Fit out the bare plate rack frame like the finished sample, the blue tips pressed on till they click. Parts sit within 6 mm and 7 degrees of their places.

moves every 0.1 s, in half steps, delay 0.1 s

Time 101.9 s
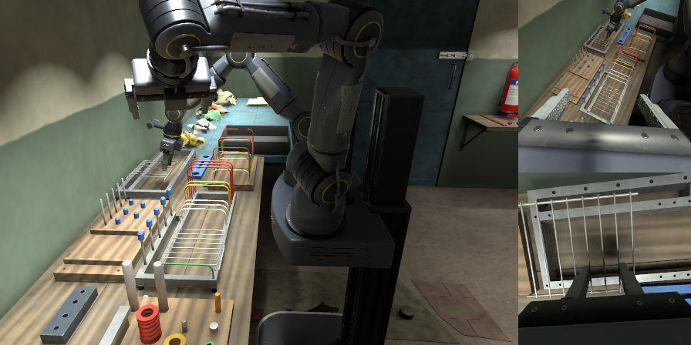C523 R409631566475597501505500600046e485526564 L459536405475564573595500533110e537502407

R505520517 L503498499
hold
hold
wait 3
R501498498
hold
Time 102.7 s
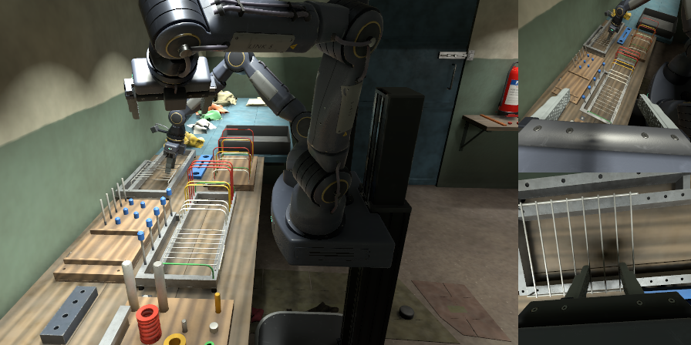C523 R409635569474597501505500600046e484527565 L459536405475564573595500533110e537502407

hold
hold
R503502499499498502500
R500506500
R502508501
R502510501
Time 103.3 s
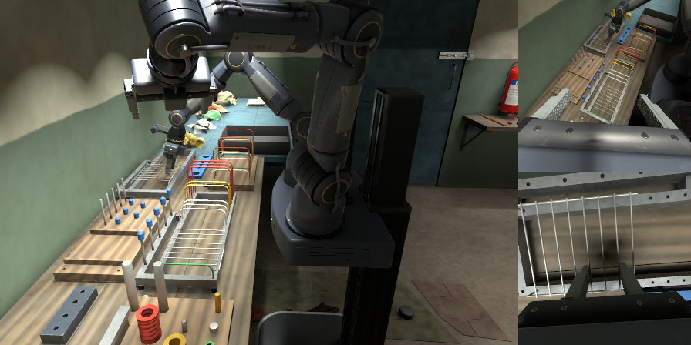C523 R409636569474597501504500600046e483528566 L459536405475564573595500533110e537502407

R502510501
R502510501
R502510501
R502510501
R502508501
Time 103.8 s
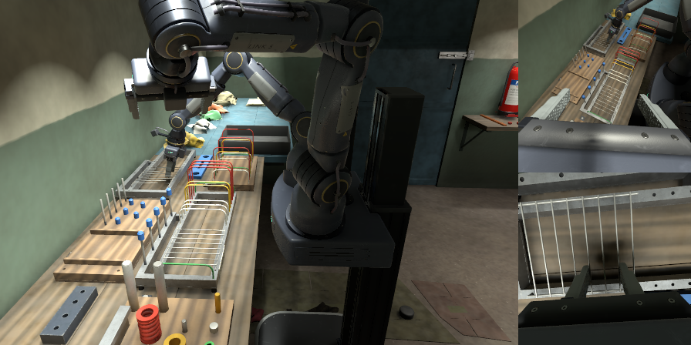C523 R409639569474597501504500600046e482530566 L459536405475564573595500533110e537502407

R502504501
hold
hold
R502500501500500500510
R502500501500500500508
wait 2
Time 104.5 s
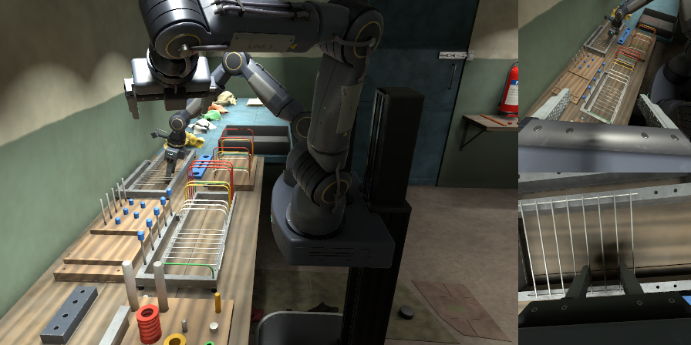C523 R409640569474596501504500600047e481530566 L459536405475564573595500533110e537502407

hold
hold
R503496499
R501478498
R500454496
R493434478500498506500
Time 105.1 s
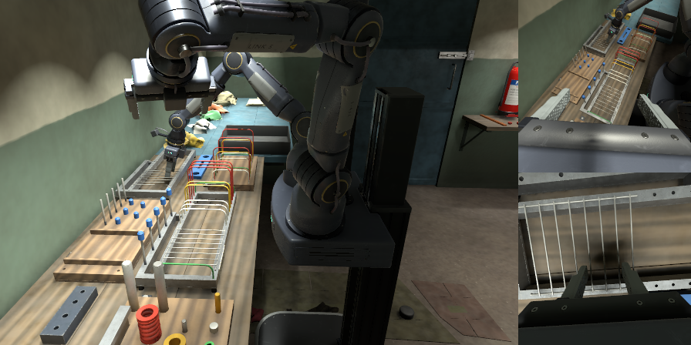C523 R409636569474596501505500600054e483528565 L459536405475564573595500532110e537502407

R483428455500496513463
R474440431500496517500
R467460415499494519500
R461474404501494522500
R463484405500494523500
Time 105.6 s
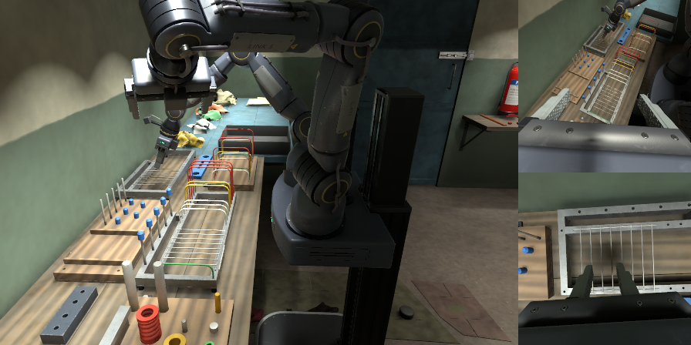C523 R401622550459591500500500600023e486520555 L459536405475564573595500533110e537502407

R463486403500494523500
R462484401500494523500
R463484403500494523500
R466486413498494523500
R471488428499494519500
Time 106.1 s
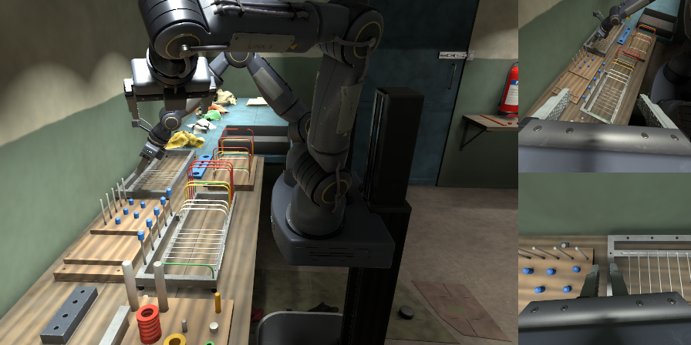C523 R391619524441580496494500600017e484520536 L459536404475564573595500533110e537502407

R481490448500496513500
R492494476500498506500
R498496493
R501498503499500502500
hold
